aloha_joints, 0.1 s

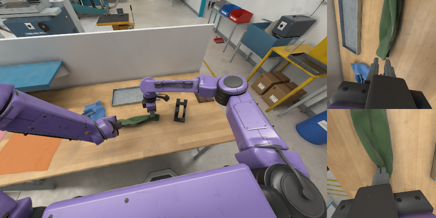R joints 92 16 76 83 -50 -96 5, 484 -8 57, -13 0 -99, 99 -1 -13, 2. L joints 150 10 15 142 -135 -36 65, 436 189 86, 57 0 -82, -82 -1 -57, 18. Torso joints 758. Base. Head -10 55. Camera 121 -12 623, 56 -10 -82, -17 -98 0
[2.622, 0.169, 0.257, 2.474, -2.353, -0.621, 1.135, 0.19, 1.608, 0.275, 1.330, 1.455, -0.874, -1.678, 0.093, 0.02, 0.758, 0.000, 0.000, 0.000, -0.173, 0.960]

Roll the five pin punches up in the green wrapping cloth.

[2.622, 0.170, 0.258, 2.474, -2.353, -0.621, 1.135, 0.19, 1.577, 0.228, 1.340, 1.320, -0.788, -1.739, 0.007, 0.01, 0.758, 0.000, 0.000, 0.000, -0.173, 0.960]
